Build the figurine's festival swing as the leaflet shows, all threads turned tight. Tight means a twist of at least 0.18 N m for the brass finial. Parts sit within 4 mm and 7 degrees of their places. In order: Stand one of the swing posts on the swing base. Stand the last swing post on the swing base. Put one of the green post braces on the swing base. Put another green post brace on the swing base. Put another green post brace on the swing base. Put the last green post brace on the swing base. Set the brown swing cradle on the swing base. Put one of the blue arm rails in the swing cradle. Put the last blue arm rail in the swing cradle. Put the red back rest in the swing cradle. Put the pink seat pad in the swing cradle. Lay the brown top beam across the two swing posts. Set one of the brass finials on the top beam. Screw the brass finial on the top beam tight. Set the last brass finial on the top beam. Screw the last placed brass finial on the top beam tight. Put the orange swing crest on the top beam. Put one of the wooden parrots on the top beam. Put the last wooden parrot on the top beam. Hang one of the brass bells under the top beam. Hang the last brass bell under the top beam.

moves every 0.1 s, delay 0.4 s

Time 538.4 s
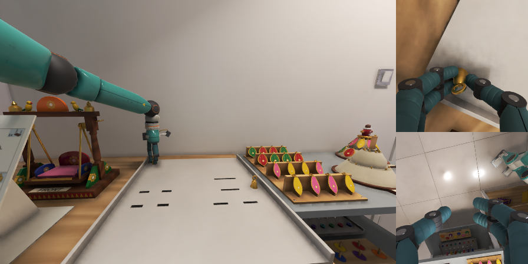C511 R615492198500600500400500509029t500476645i512523646m488523647e565415144 L448564394500600500552500415008t500513645i512487646m488487646e413484331 E546511

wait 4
L500492500
L499484500
L493479500500496500500
L485476499500492500500
L475469499500486500500
L467463499500482500500
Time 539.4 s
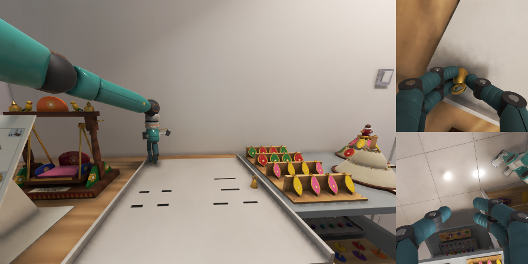C511 R615492198500600500400500509029t500476645i512523646m488523647e565415144 L448562394500600500552500415008t500513645i512487646m488487646e412484331 E546511

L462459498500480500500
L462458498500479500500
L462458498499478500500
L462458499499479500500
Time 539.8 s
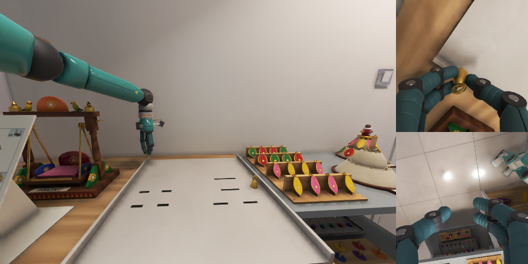C511 R615492198500600500400500509029t500476645i512523646m488523647e565415144 L440551394500600500564500424008t500513645i512487646m488487646e407477329 E546511

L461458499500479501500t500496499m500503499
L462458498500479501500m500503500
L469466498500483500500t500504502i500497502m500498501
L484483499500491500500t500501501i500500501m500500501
